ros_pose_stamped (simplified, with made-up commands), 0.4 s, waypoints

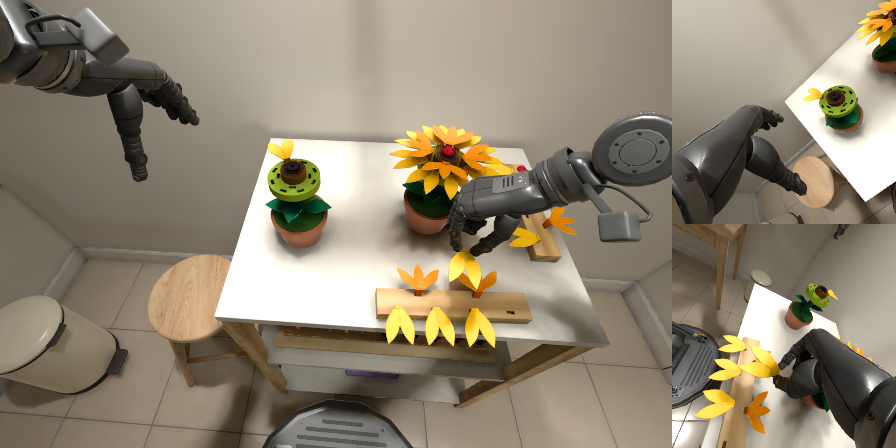R 374 -167 959, -8 3 -100, 29 96 0, 3, tips 15 33 125, 16 57 126, 6 44 72, -10 40 64, -22 40 58. L 415 260 1095, 0 -1 -100, -99 17 0, 96, tips 15 12 123, 21 -106 124, 4 -106 125, -13 -107 122, -28 -104 102. Base. Head 5 49. Camera 95 6 1358, 61 5 -79, 8 -100 0
right_pose: {position: {x: 0.3736, y: -0.1673, z: 0.9586}, orientation: {x: -0.144, y: -0.989, z: -0.007, w: 0.044}}
right_gripper: {position: 0.0027}
right_thumb: {thumb_x: 0.0147, thumb_y: 0.0327, thumb_z: 0.1245}
right_index: {index_x: 0.0163, index_y: 0.0569, index_z: 0.1257}
right_middle: {middle_x: 0.0064, middle_y: 0.0439, middle_z: 0.0717}
right_ring: {ring_x: -0.0102, ring_y: 0.0404, ring_z: 0.0642}
right_little: {little_x: -0.0216, little_y: 0.0396, little_z: 0.0576}
left_pose: {position: {x: 0.4153, y: 0.2597, z: 1.0952}, orientation: {x: 0.646, y: -0.763, z: 0.002, w: 0.001}}
left_gripper: {position: 0.0960}
left_thumb: {thumb_x: 0.0151, thumb_y: 0.0120, thumb_z: 0.1231}
left_index: {index_x: 0.0211, index_y: -0.1057, index_z: 0.1242}
left_middle: {middle_x: 0.0040, middle_y: -0.1062, middle_z: 0.1253}
left_ring: {ring_x: -0.0125, ring_y: -0.1069, ring_z: 0.1215}
left_little: {little_x: -0.0281, little_y: -0.1044, little_z: 0.1022}
base: {forward: 0.0000, left: 0.0000, turn_left: 0.000}
head: {pan: 0.082, tilt: 0.861}

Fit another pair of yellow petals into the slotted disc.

right_pose: {position: {x: 0.4187, y: -0.0363, z: 1.0119}, orientation: {x: -0.306, y: -0.951, z: -0.021, w: 0.047}}
right_gripper: {position: 0.0002}
right_thumb: {thumb_x: 0.0157, thumb_y: 0.0350, thumb_z: 0.1244}
right_index: {index_x: 0.0166, index_y: 0.0548, index_z: 0.1251}
right_middle: {middle_x: 0.0064, middle_y: 0.0438, middle_z: 0.0724}
right_ring: {ring_x: -0.0102, ring_y: 0.0404, ring_z: 0.0648}
right_little: {little_x: -0.0213, little_y: 0.0397, little_z: 0.0576}
left_pose: {position: {x: 0.4157, y: 0.2603, z: 1.0951}, orientation: {x: 0.646, y: -0.763, z: 0.003, w: 0.002}}
base: {forward: 0.0000, left: 0.0001, turn_left: 0.000}
